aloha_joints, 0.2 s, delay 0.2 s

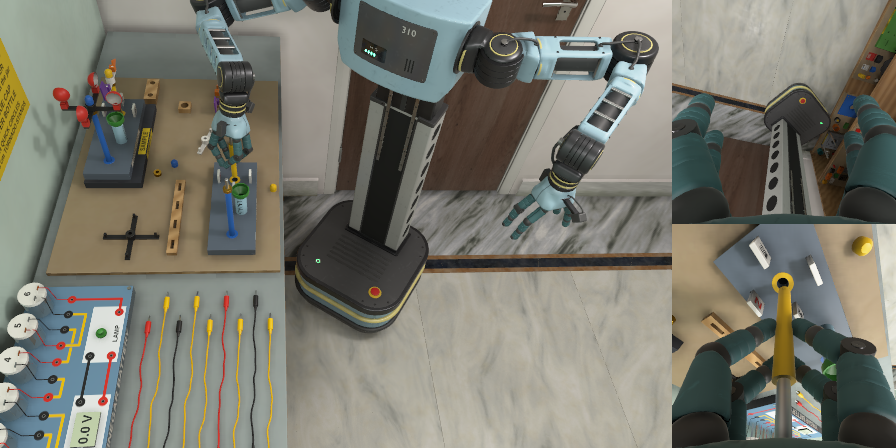R joints 47 62 -55 122 -118 87 137, 446 -238 130, 23 2 -97, -9 100 0, 9, tips 19 -12 131, 19 13 131, -19 5 130, -19 -6 130. L joints 74 124 -79 130 -85 82 -33, 251 470 194, 0 0 -100, 77 -64 0, 112, tips 19 66 131, 19 -66 131, -19 -66 131, -19 66 131. Torso joints 774. Base. Camera 1180 408 1139, -56 -26 -79, -51 85 8
[1.298, 2.162, -1.386, 2.278, -1.480, 1.438, -0.576, 1.00, 0.019, 0.066, 0.131, 0.019, -0.066, 0.131, -0.019, -0.066, 0.131, -0.019, 0.066, 0.131, 0.822, 1.089, -0.966, 2.129, -2.060, 1.513, 2.397, 0.08, 0.019, -0.012, 0.131, 0.019, 0.013, 0.131, -0.019, 0.005, 0.130, -0.019, -0.006, 0.130, 0.774, 0.000, 0.000, 0.000]

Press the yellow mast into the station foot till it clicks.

[1.298, 2.162, -1.386, 2.278, -1.480, 1.438, -0.576, 1.00, 0.019, 0.066, 0.131, 0.019, -0.066, 0.131, -0.019, -0.066, 0.131, -0.019, 0.066, 0.131, 0.799, 1.097, -0.977, 2.128, -2.083, 1.488, 2.397, 0.00, 0.019, -0.003, 0.128, 0.019, -0.001, 0.125, -0.019, -0.005, 0.124, -0.019, 0.004, 0.124, 0.774, 0.000, 0.000, 0.000]
